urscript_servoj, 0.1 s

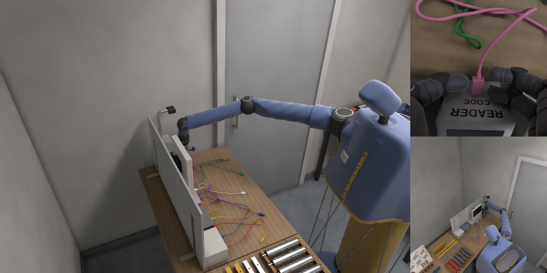R joints 84 48 -100 51 -72 9 -11, 919 -632 43, 6 7 -100, -28 96 5, 26, tips 0 -25 159, 15 23 160, -15 23 160. Torso joints 743. Base. Camera 1003 972 1389, -12 -82 -56, -99 17 -3
servoj([1.4722, 0.8302, -1.7428, 0.8949, -1.2642, 0.1599, -0.1933])
rq_move(212)
set_thumb([0.000, -0.025, 0.159])
set_index([0.015, 0.023, 0.160])
set_middle([-0.015, 0.023, 0.160])
set_torso([0.743])
set_base([0.000, 0.000, 0.0000])

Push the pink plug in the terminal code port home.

servoj([1.4885, 0.8889, -1.7249, 0.9972, -1.2840, 0.1321, -0.1568])
rq_move(213)
set_thumb([0.000, -0.024, 0.158])
set_base([0.000, 0.000, -0.0010])
